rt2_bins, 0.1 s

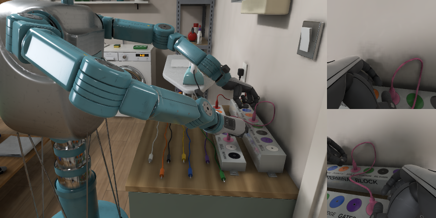R 610 -115 66, 7 71 -70, 100 -9 1, 9, tips 17 29 106, 18 64 107, 6 43 74. L 708 17 100, 29 -52 -80, -87 -49 0, 8, tips 22 -31 106, 18 -64 107, 6 -44 65. Base. Camera 445 -842 436, -7 93 -37, 100 7 0

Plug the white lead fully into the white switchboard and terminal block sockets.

0 120 121 136 116 128 128 229 128 128 128 128 128 128 128 128 128 115 138 136 138 131 125 231 128 128 128 128 128 128 128 128 130 128 128 128
